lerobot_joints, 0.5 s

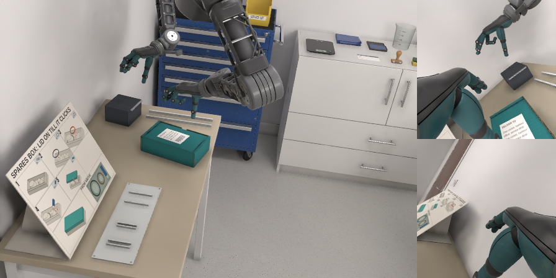R joints 15 73 -104 121 83 54 -45, 207 -175 229, 45 39 -80, 69 41 59, 96, tips 15 -12 123, 24 105 125, 6 106 126, -10 40 66. L joints -28 45 -78 120 99 49 -95, 58 26 193, 27 -19 -94, -77 55 -33, 96, tips 15 12 123, 24 -106 124, 6 -106 125, -10 -40 66. Torso joints 680. Base. Camera 351 1560 1017, -22 -83 -52, -97 21 9
{"right_j1.pos": 14.8, "right_j2.pos": 72.5, "right_j3.pos": -103.8, "right_j4.pos": 121.4, "right_j5.pos": 82.5, "right_j6.pos": 54.5, "right_j7.pos": -45.3, "right_grip.pos": 100, "right_thumb_x.pos": 15.0, "right_thumb_y.pos": -12.1, "right_thumb_z.pos": 123.0, "right_index_x.pos": 24.0, "right_index_y.pos": 105.1, "right_index_z.pos": 124.5, "right_middle_x.pos": 6.4, "right_middle_y.pos": 105.8, "right_middle_z.pos": 125.5, "right_ring_x.pos": -10.0, "right_ring_y.pos": 40.2, "right_ring_z.pos": 66.4, "left_j1.pos": -28.0, "left_j2.pos": 45.3, "left_j3.pos": -77.6, "left_j4.pos": 119.7, "left_j5.pos": 99.2, "left_j6.pos": 48.6, "left_j7.pos": -95.3, "left_grip.pos": 100, "left_thumb_x.pos": 14.8, "left_thumb_y.pos": 12.2, "left_thumb_z.pos": 122.9, "left_index_x.pos": 24.0, "left_index_y.pos": -105.5, "left_index_z.pos": 124.4, "left_middle_x.pos": 6.5, "left_middle_y.pos": -106.0, "left_middle_z.pos": 125.0, "left_ring_x.pos": -9.8, "left_ring_y.pos": -40.1, "left_ring_z.pos": 65.7, "t1.pos": 679.9, "forward.pos": 0.0, "left.pos": 0.0, "turn_left.pos": 0.0}

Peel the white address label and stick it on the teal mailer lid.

{"right_j1.pos": 14.7, "right_j2.pos": 72.4, "right_j3.pos": -103.7, "right_j4.pos": 121.4, "right_j5.pos": 82.6, "right_j6.pos": 54.6, "right_j7.pos": -45.4, "right_grip.pos": 100, "right_thumb_x.pos": 15.0, "right_thumb_y.pos": -11.8, "right_thumb_z.pos": 122.6, "right_index_x.pos": 24.0, "right_index_y.pos": 106.3, "right_index_z.pos": 123.8, "right_middle_x.pos": 6.3, "right_middle_y.pos": 106.0, "right_middle_z.pos": 125.5, "right_ring_x.pos": -10.0, "right_ring_y.pos": 40.2, "right_ring_z.pos": 66.5, "left_j1.pos": -29.2, "left_j2.pos": 48.8, "left_j3.pos": -80.9, "left_j4.pos": 119.7, "left_j5.pos": 82.3, "left_j6.pos": 52.3, "left_j7.pos": -83.0, "left_grip.pos": 100, "left_thumb_x.pos": 14.8, "left_thumb_y.pos": 12.6, "left_thumb_z.pos": 123.2, "left_index_x.pos": 23.9, "left_index_y.pos": -105.6, "left_index_z.pos": 124.5, "left_middle_x.pos": 6.4, "left_middle_y.pos": -106.8, "left_middle_z.pos": 124.8, "left_ring_x.pos": -9.8, "left_ring_y.pos": -40.2, "left_ring_z.pos": 65.0, "t1.pos": 679.9, "forward.pos": 0.0, "left.pos": -0.1, "turn_left.pos": 0.0}
